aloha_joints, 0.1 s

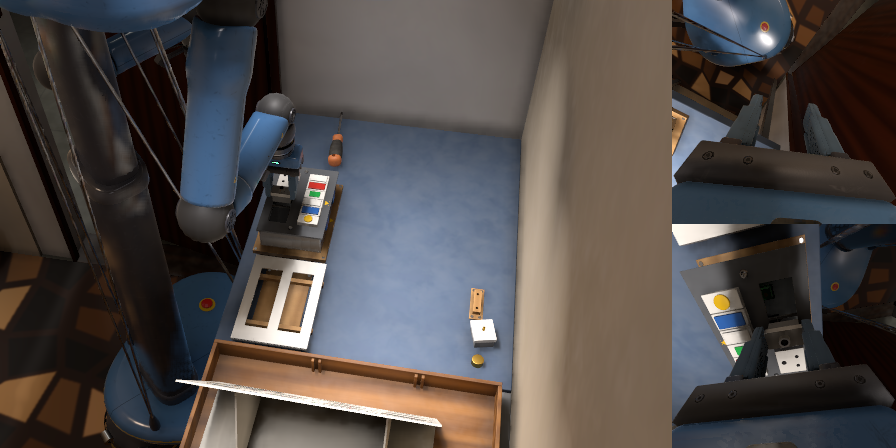R joints -35 -35 126 0 -91 -9, 194 -137 929, 0 0 -100, -69 73 0, 44. L joints 3 -36 130 0 -94 -24, 215 223 948, 0 0 -100, 36 93 0, 53. Torso joints 833. Base. Camera -441 -1192 2214, 39 53 -75, 80 -60 0
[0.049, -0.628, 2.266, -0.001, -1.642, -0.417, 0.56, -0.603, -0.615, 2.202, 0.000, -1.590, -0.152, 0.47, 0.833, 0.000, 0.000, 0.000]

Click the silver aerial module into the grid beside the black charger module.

[0.048, -0.627, 2.265, -0.001, -1.643, -0.416, 0.56, -0.602, -0.613, 2.186, 0.000, -1.575, -0.153, 0.37, 0.833, 0.000, 0.000, 0.000]
